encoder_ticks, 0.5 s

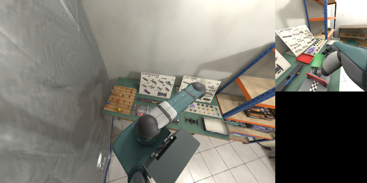R joints 97 77 136 -93 57, 53 -375 189, 44 -58 -69, -75 -66 7, 34, tips 15 14 124, 16 81 125, 6 44 63. Torso joints 910. Base. Camera -4 125 1053, 45 -38 -81, -65 -76 0
3148,2929,3594,993,2698,34,15,14,124,16,81,125,6,44,63,910,0,0,2048

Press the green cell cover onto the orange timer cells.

3246,3046,3381,1102,2673,19,16,33,121,16,62,122,6,44,64,910,0,0,2048
